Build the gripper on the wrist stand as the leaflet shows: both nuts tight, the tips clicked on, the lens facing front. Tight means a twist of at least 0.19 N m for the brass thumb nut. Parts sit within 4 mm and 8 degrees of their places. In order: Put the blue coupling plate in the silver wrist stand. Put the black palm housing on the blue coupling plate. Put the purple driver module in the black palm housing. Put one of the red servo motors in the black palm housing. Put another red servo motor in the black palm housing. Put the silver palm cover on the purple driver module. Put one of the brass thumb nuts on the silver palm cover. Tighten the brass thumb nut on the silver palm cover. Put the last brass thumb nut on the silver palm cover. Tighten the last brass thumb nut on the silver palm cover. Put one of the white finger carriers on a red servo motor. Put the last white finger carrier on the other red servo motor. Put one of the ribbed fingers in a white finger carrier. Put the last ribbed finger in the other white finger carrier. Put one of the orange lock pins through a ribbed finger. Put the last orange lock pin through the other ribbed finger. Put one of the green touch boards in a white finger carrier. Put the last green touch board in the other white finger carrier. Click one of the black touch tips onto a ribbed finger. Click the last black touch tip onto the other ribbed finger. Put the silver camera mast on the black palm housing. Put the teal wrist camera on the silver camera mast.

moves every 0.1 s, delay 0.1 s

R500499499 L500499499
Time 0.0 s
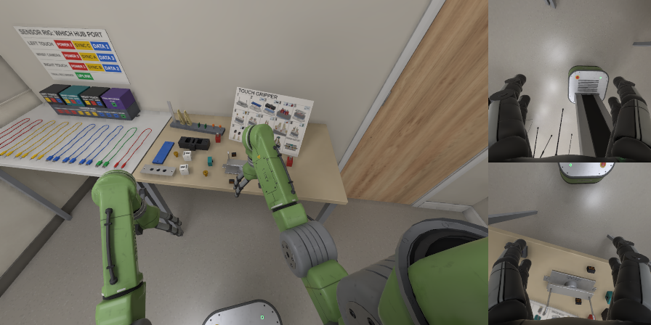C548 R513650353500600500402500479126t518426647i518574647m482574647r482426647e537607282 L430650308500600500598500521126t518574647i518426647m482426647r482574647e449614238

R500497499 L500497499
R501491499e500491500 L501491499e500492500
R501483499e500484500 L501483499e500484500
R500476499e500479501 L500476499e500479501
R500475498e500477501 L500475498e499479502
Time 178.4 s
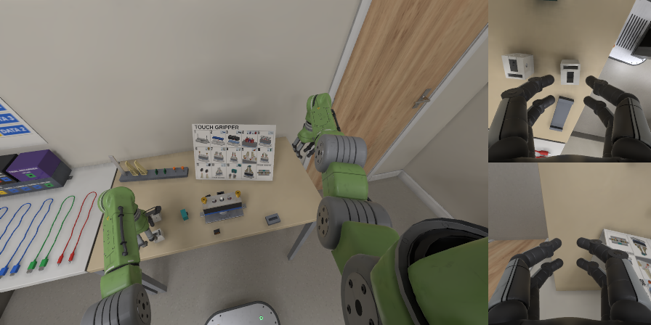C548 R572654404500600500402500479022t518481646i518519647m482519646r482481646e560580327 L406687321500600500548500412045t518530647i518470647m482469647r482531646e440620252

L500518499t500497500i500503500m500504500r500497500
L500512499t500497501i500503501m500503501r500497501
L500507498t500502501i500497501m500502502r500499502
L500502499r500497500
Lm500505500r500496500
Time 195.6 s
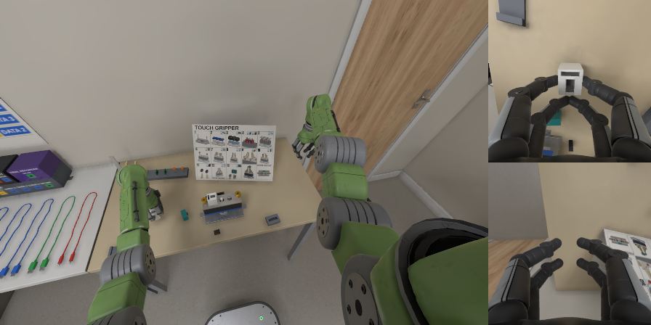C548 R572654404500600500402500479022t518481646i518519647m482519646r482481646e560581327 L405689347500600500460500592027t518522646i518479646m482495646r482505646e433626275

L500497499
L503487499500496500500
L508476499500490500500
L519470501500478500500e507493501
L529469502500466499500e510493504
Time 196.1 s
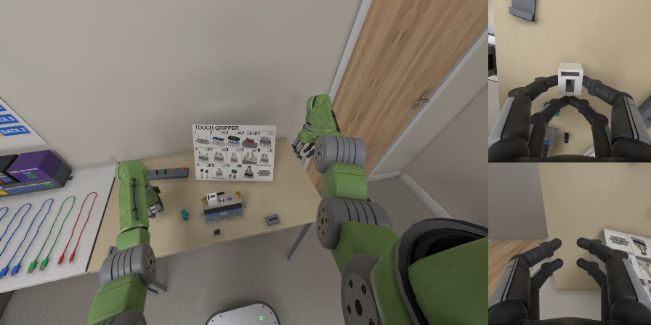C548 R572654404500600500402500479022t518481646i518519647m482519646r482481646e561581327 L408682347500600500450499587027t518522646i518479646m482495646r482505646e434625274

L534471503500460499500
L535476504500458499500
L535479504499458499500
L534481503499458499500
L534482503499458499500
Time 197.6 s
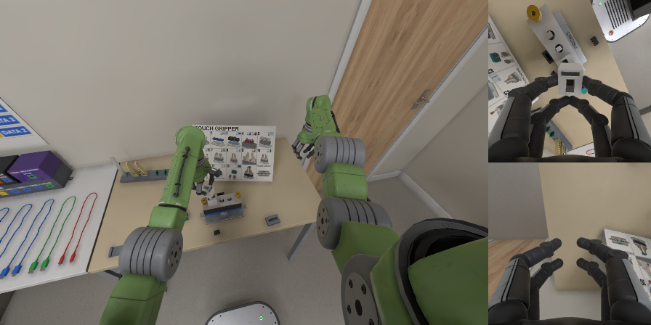C548 R572655404500600500402500479022t518481646i518519647m482519646r482481646e560581327 L464652355500600501470500405027t518522646i518479646m482495646r482505646e455602277

L532500502500460499500
L523515501500472499500
L512528500501484499500
L503532499
L499526498
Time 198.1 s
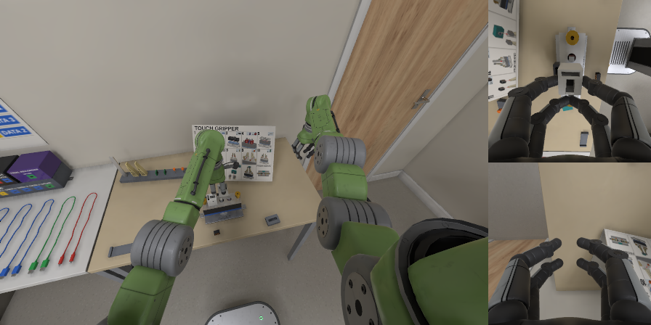C548 R572655404500600500402500479022t518481646i518519647m482519646r482481646e560581327 L476660356500600500522500403027t518522646i518479646m482495646r482505646e461600280

L498515498
hold
hold
hold
L506500499
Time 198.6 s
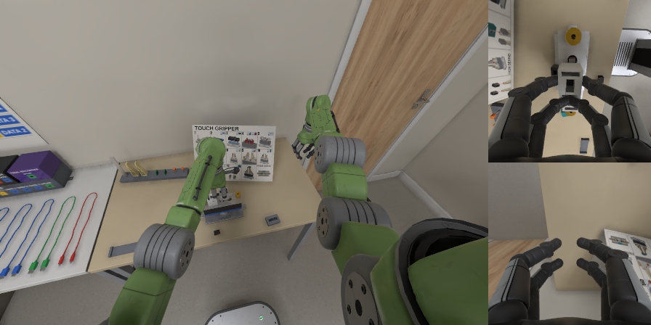C548 R572655404500600500402500479022t518481646i518519647m482519646r482481646e560581327 L476665356501600501522501402027t518522646i518479646m482495646r482505646e461604279

L512501500
L514501500
L512501500
L507502499
L502502499
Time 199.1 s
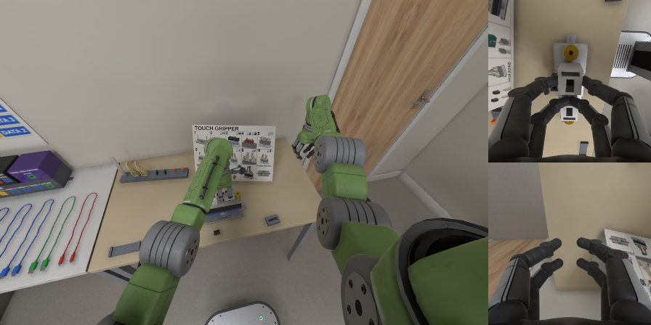C548 R572655404500600500402500479022t518481646i518519647m482519646r482481646e560581327 L482666357500600501522501402027t518522646i518479646m482495646r482505646e463603280

L499502499
L499502499
hold
L499500498
hold
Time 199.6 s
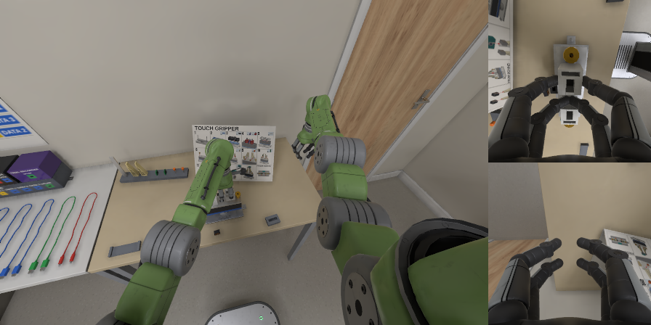C548 R572655404500600500402500479022t518481646i518519647m482519646r482481646e560581327 L483667357501600501522501402027t518522646i518479646m482495646r482505646e464604281

L499499498500499500500
hold
hold
hold
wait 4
L498505498
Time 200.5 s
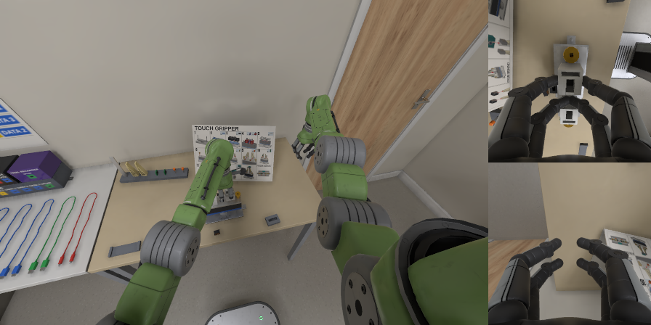C548 R572655404500600500402500479022t518481646i518519647m482519646r482481646e560581327 L483667357500600501523501403027t518522646i518479646m482495646r482505646e464603281

L498510498
L499508498t500479492i500532485
hold
hold
Lt500484495i500525490m500525486r500475486
Lt500494498i500509497m500509496r500491496
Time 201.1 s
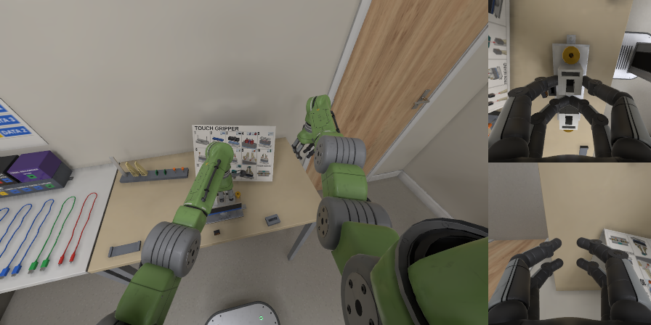C548 R572655404500600500402500479022t518481646i518519647m482519646r482481646e560581327 L482670357500600501523501403028t518522646i518479646m482495646r482505646e464605281

Lt500501500i500499500m500499500r500501500
Li500499500
Lt500501500i500499500m500499500r500501500
Lt500502500i500498500m500498500r500502500
Lt500506500i500495500m500494500r500506500
Lt500511500i500489500m500483499r500517499
Lt500508500i500492500m500479500r500521500
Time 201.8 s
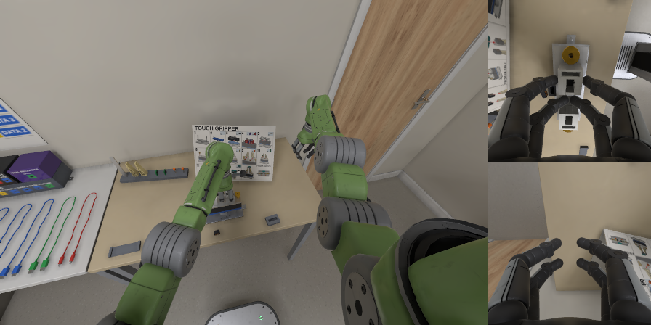C548 R572655404500600500402500479022t518481646i518519647m482519646r482481646e560581327 L482670357500600501523501403036t518527646i518474646m482491647r482509647e463605281

Lt500503500i500496500
Lt500498500i500501500r500509500
Lt500497501i500503501
Lt500496501
Lt500498500i500502500
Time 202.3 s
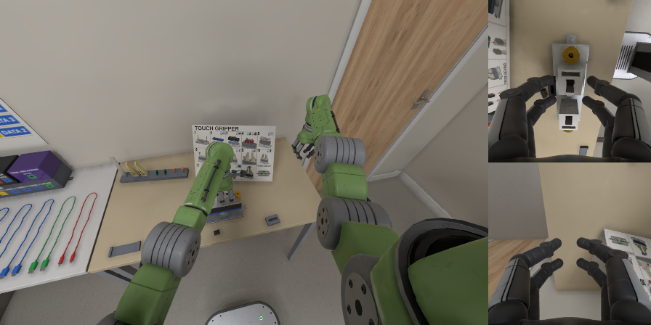C548 R572655404500600500402500479022t518481646i518519647m482519646r482481646e560581327 L482670357500600501523501403048t518533647i518468647m482470647r482530647e463605281

hold
L499497499
L497488498
L492479496
L478473491
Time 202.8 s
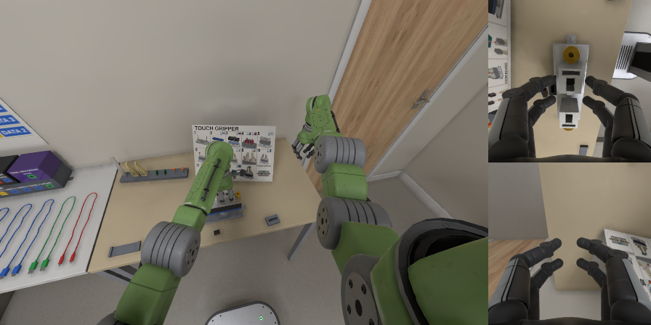C548 R572655404500600500402500479022t518481646i518519647m482519646r482481646e560581327 L482668357500600501523501403044t518531647i518470647m482470647r482530647e463604280

L464472486
L459474485499500500500
L461480486
L472491490e490500496
Re500500501 L483500494e494505500
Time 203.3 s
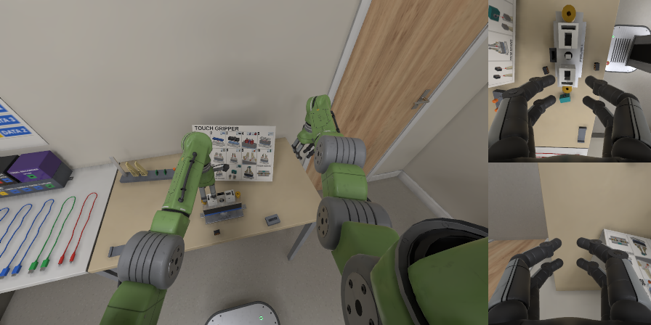C548 R572655404500600500402500479022t518481646i518519647m482519646r482481646e560581327 L465655351501600501523501403044t518531647i518470647m482470647r482530647e456600274

L492502497
hold
L499500498
hold
B500501500
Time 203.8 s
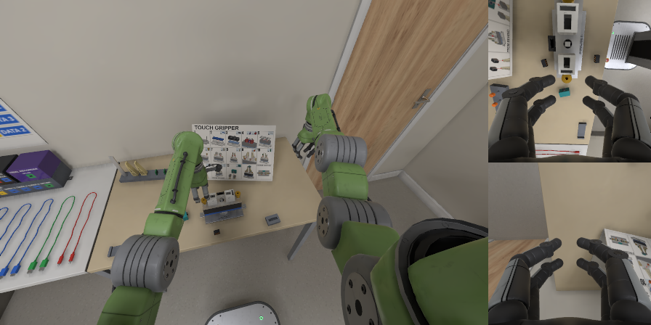C548 R572654404500600500402500479022t518481646i518519647m482519646r482481646e560580327 L461654350500600500523500403044t518531647i518470647m482470647r482530647e454601272

B503505495
B511514487
B519524478
B526532470
B532539463
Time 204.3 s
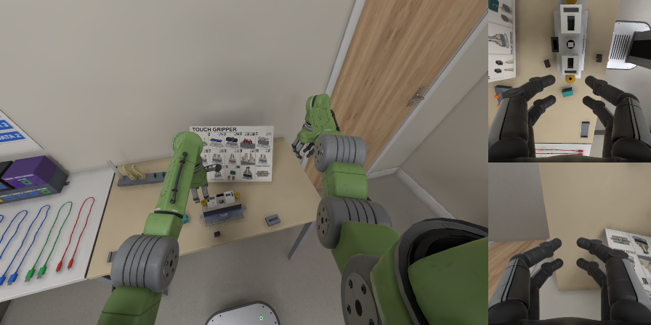C548 R571654404500600501402500479022t518481646i518519647m482519646r482481646e557580329 L459654351500600501523501403044t518531647i518470647m482470647r482530647e452601275

B538544458
B540548455
B541549454
B540548454
B539545456
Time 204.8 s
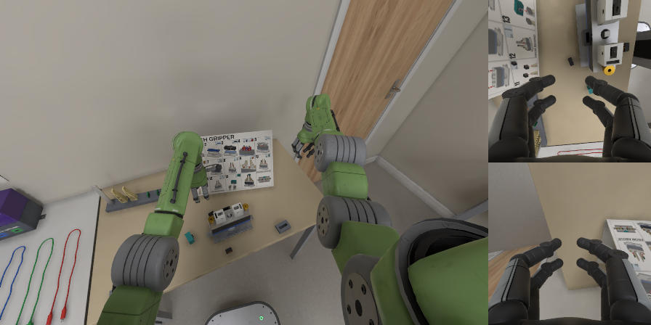C548 R572654404500600500402501479022t518481646i518519647m482519646r482481646e561580327 L461655350501600500523500403044t518531647i518470647m482470647r482530647e455601273

B534541461
B529535467
B522527475
B515518483
B506508492
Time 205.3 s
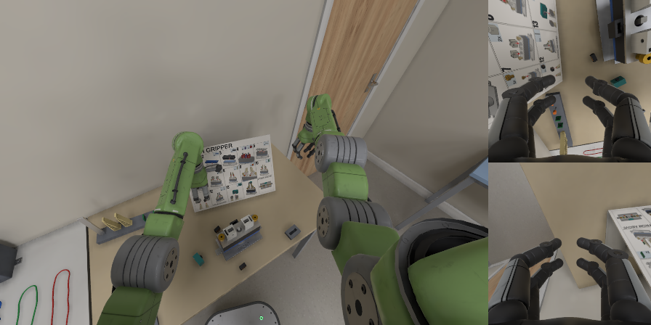C548 R573654403501600500402501479022t518481646i518519647m482519646r482481646e562580326 L462655349501600500523500403044t518531647i518470647m482470647r482530647e456601272

hold
hold
hold
hold
hold
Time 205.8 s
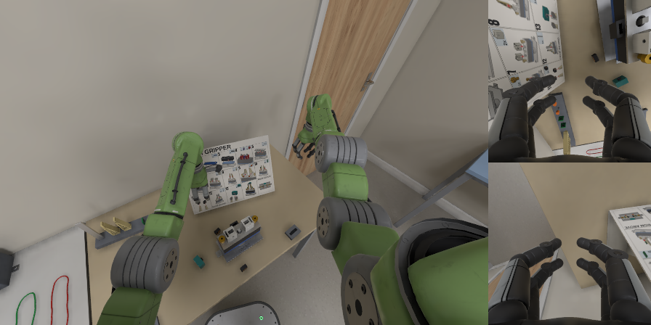C548 R572654404500600500402500479022t518481646i518519647m482519646r482481646e559580328 L461654350500600501523501403044t518531647i518470647m482470647r482530647e454601273

hold
hold
hold
hold
R500498497 L490496496500510500500
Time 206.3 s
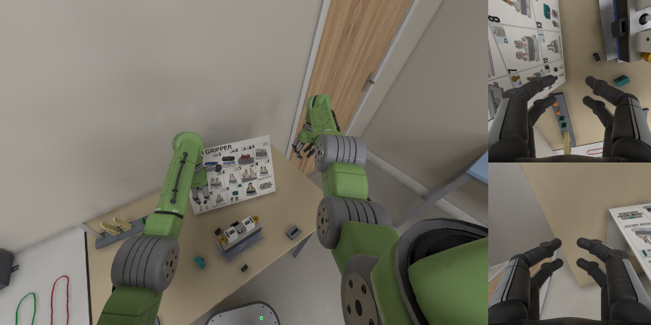C548 R573654403500600500402500479022t518481646i518519647m482519646r482481646e561580327 L461655350500600500523500403044t518531647i518470647m482470647r482530647e455601272

L478494495500521500500t500497500i500503500m500503500r500497500
L468497493500531500500i500504499m500505499r500496499
L461501491500537500500t500490497i500515496m500515496r500485496
L459504490500540500500t500498500i500502500m500502500r500498500
L460505490500541500500t500492499i500510498m500510498r500489498
